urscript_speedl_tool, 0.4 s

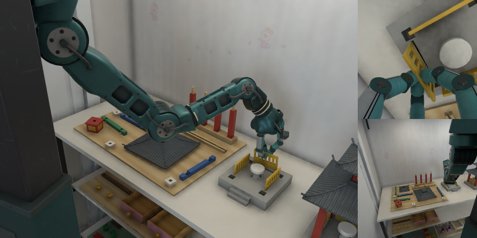R 296 636 909, 15 99 3, -97 14 19, 1, tips 0 -6 154, 12 7 151, -6 3 154. Base. Camera 732, 1 50 87, 100 -2 0

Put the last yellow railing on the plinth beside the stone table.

speedl(in_tool([0.001, 0.001, 0.018, 0.02, 0.01, 0.00]), a=5)
rq_move(255)
set_thumb([0.000, 0.000, 0.000])
set_index([0.000, 0.000, 0.000])
set_middle([0.000, 0.000, 0.000])
set_base([0.000, 0.000, 0.000])
